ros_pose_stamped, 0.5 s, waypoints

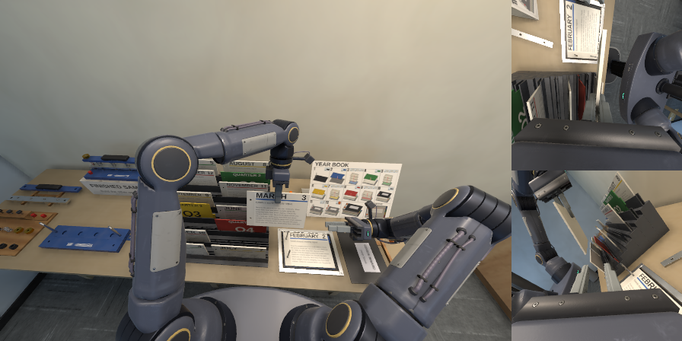R 383 -263 987, 3 100 -7, 74 -7 -67, 28. L 406 -54 1119, -34 0 -94, -94 1 34, 5. Base. Camera 55 2 1594, 71 4 -70, 5 -100 0
right_pose: {position: {x: 0.3827, y: -0.2626, z: 0.9866}, orientation: {x: -0.674, y: -0.285, z: -0.287, w: 0.619}}
right_gripper: {position: 0.0279}
left_pose: {position: {x: 0.4058, y: -0.0536, z: 1.1191}, orientation: {x: 0.694, y: -0.699, z: -0.123, w: 0.122}}
left_gripper: {position: 0.0046}
base: {forward: 0.0000, left: 0.0000, turn_left: 0.000}

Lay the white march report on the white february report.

right_pose: {position: {x: 0.3870, y: -0.1874, z: 1.0712}, orientation: {x: -0.579, y: -0.404, z: -0.407, w: 0.580}}
left_pose: {position: {x: 0.4060, y: -0.0535, z: 1.1188}, orientation: {x: 0.694, y: -0.699, z: -0.121, w: 0.123}}
left_gripper: {position: 0.0000}
base: {forward: 0.0000, left: -0.0001, turn_left: 0.000}
